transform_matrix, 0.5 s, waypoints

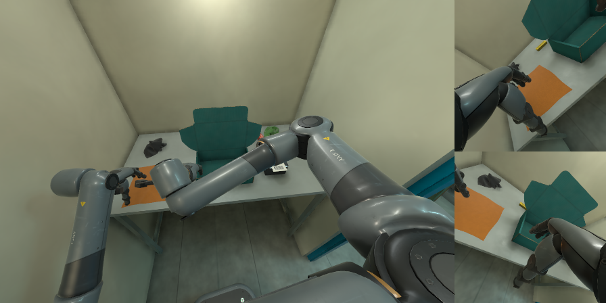R 472 40 223, 0 1 -100, 95 -30 0, 96, tips 17 -13 122, 29 106 123, 6 107 125, -18 107 121. L 546 255 176, 1 -1 -100, -96 29 -1, 96, tips 17 13 122, 29 -106 123, 6 -107 125, -18 -107 121. Base. Head -14 44. Camera 130 -20 699, 70 -18 -69, -25 -97 0
right matrix: 0.301 0.954 0.003 0.472 0.954 -0.301 0.005 0.040 0.006 0.001 -1.000 0.223; gripper: 0.096; thumb: 0.017 -0.013 0.122; index: 0.029 0.106 0.123; middle: 0.006 0.107 0.125; ring: -0.018 0.107 0.121
left matrix: -0.290 -0.957 0.012 0.546 -0.957 0.290 -0.011 0.255 0.007 -0.014 -1.000 0.176; gripper: 0.096; thumb: 0.017 0.013 0.122; index: 0.029 -0.106 0.123; middle: 0.006 -0.107 0.125; ring: -0.018 -0.107 0.121
base: 0.000 0.000 0.000
head: -0.248 0.763

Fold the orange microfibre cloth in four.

right matrix: 0.301 0.954 -0.002 0.472 0.954 -0.301 0.001 0.040 0.000 -0.002 -1.000 0.223
left matrix: -0.290 -0.957 0.012 0.546 -0.957 0.290 -0.011 0.255 0.007 -0.015 -1.000 0.177
base: 0.053 0.001 0.045
